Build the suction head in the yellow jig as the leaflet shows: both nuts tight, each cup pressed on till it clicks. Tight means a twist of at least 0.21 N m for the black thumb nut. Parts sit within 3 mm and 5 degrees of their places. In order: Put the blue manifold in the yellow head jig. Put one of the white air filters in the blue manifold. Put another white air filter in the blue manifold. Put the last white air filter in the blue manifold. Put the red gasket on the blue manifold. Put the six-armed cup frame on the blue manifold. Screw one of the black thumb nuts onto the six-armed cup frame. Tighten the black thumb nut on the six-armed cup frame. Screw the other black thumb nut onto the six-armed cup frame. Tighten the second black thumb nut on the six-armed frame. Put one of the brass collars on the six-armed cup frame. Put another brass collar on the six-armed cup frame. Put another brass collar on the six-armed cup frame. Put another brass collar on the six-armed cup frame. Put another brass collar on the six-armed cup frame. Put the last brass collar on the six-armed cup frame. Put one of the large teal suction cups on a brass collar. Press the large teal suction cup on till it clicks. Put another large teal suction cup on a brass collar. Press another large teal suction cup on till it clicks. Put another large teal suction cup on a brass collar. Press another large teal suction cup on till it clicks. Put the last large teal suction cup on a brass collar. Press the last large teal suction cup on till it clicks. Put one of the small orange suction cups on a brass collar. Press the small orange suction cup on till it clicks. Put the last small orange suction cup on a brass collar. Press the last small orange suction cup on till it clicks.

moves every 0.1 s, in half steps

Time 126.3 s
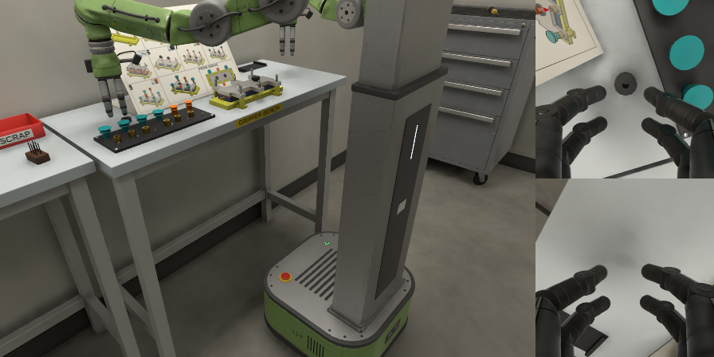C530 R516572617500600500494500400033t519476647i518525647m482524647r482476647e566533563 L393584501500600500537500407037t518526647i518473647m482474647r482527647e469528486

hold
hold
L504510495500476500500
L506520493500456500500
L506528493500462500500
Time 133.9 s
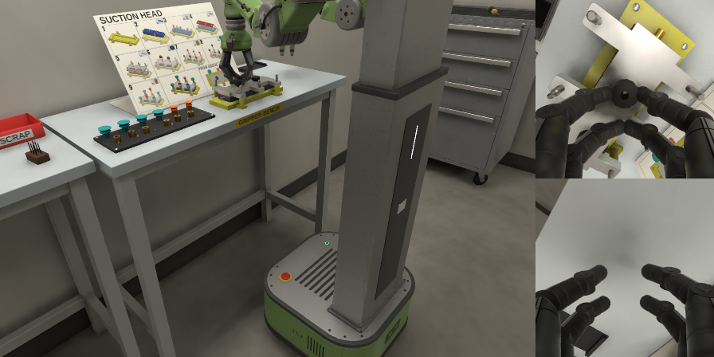C530 R516572617500600500494500400033t519476647i518525647m482524647r482476647e565534563 L475579551500600500404500529020t519517646i518482646m482494642r482506642e508529483

L518500489500620500500e505502489
L515500485501620498500e506500485
L511500482501618498500e506504485
L507500481500620500500e506502485
L504500480500620500500e506504485
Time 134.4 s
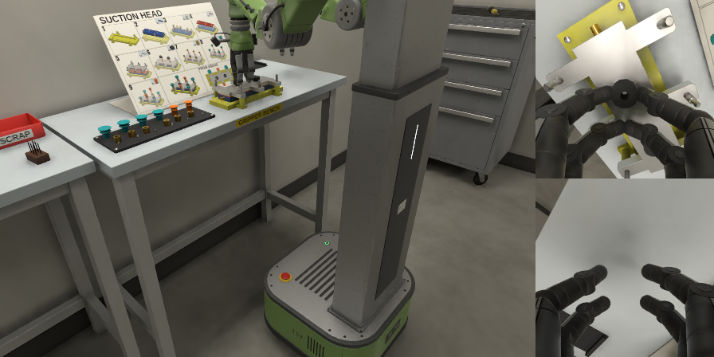C530 R516572617500600500494500400033t519476647i518525647m482524647r482476647e565534563 L478579548500600500480500598020t519517646i518481646m482494642r482506642e510530479

L498500479500620500500e506500485
L493500479500620500500e506498487
L490500483500620500500e505500491
L488500484500616500500e504502495
Re502494499 L489500488500596500500e501504498
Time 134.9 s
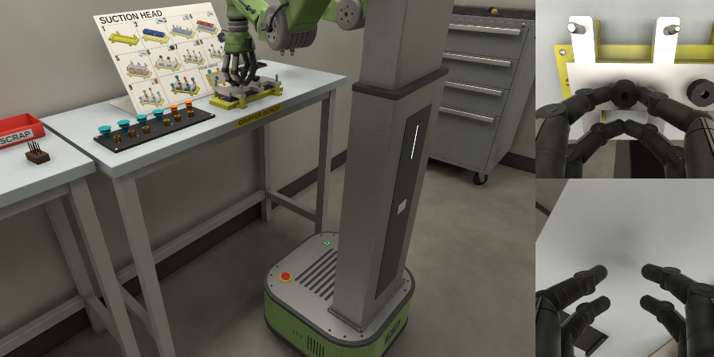C530 R516572617500600500494500400033t519476647i518525647m482524647r482476647e565534563 L477579543500600500577500564020t519517647i518482646m482494642r482506642e511530476

L490500493499570502500
L495500496499538502500
L499500498500514500500
L500500500500502500500
hold
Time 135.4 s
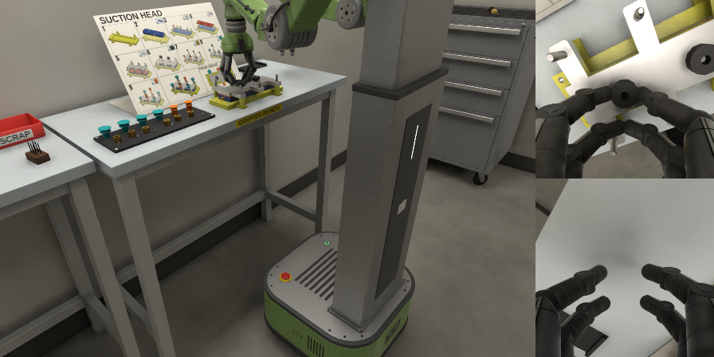C530 R516572617500600500494500400033t519476647i518525647m482524647r482476647e565533563 L475579543500600500594500535020t519517646i518482646m482494642r482506642e511530475

Lt500486495i500520493m500509496r500491496
L501500498500496500500t500495499i500507498m500503499r500497499
L502500501500488500500t500501500i500499500m500499500r500501500
L504500501500466500500t500501500i500499500m500499500r500501500
L508500502500442500500t500502500i500498500m500498500r500502500
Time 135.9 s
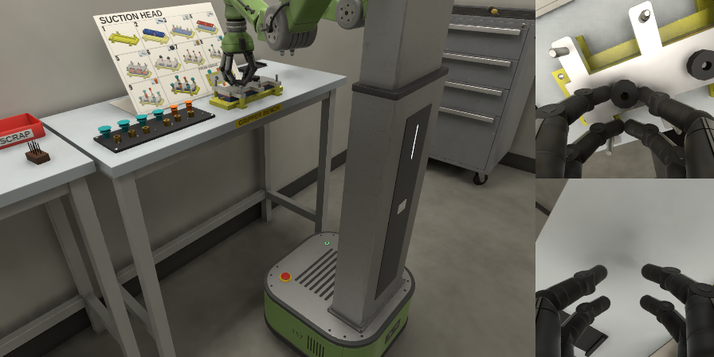C530 R516572617500600500494500400033t519476647i518525647m482524647r482476647e565533563 L476579543500600500589500545024t518520647i518480647m482493643r482507642e511530476

L510500507500416500500i500498500m500498500r500502500
L513500512500396500500t500504499i500494500m500492501r500508501
L511498513500386500500t500505499i500494500m500488503r500512503
L508498515500384500500t500503500i500496500m500488503r500513503
L504500516500384500500t500501500i500501500m500491503r500510503
